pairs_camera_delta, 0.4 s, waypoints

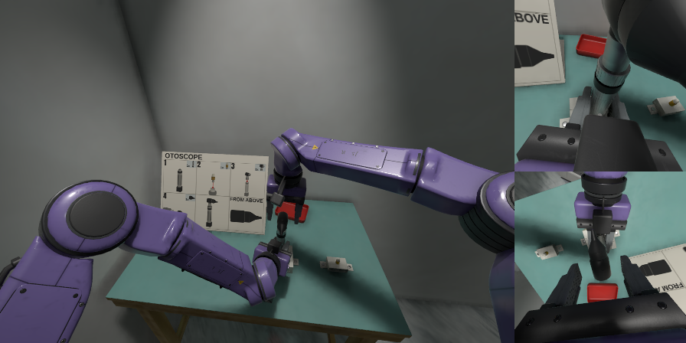R 73 125 553, 0 84 55, -98 -10 15, 64. L 75 234 631, 36 -6 93, 92 22 -34, 30. Camera 616, 0 -84 -54

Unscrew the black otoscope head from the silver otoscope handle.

R: position x=+0 y=-14 z=-9 rotation rx=-0.5 ry=+50.9 rz=+33.6 | L: position x=+0 y=+0 z=+0 grip=-10
